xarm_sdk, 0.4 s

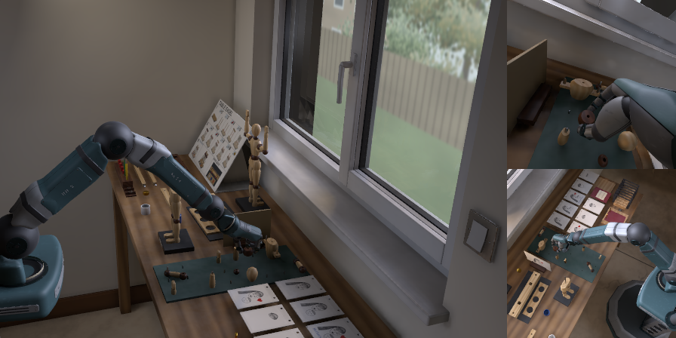R 701 181 58, 8 33 -94, 98 -19 1, 16, tips 15 24 124, 15 67 125, 7 44 65. Base. Camera 342 -1376 1004, 21 90 -39, 98 -21 4
arm.set_servo_cartesian([701.1, 180.6, 58.4, 179.3, -20.0, 79.2])
arm.set_gripper_position(141)
arm.move_thumb(15.2, 24.3, 124.4)
arm.move_index(15.1, 66.8, 125.4)
arm.move_middle(6.8, 43.8, 64.8)
base.move(0.0, 0.0, 0.0)

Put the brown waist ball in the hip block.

arm.set_servo_cartesian([654.2, 218.8, 145.2, 179.2, -20.1, 83.5])
arm.set_gripper_position(11)
arm.move_thumb(16.1, 34.7, 122.4)
arm.move_index(16.9, 57.6, 122.9)
arm.move_middle(6.8, 44.8, 63.0)
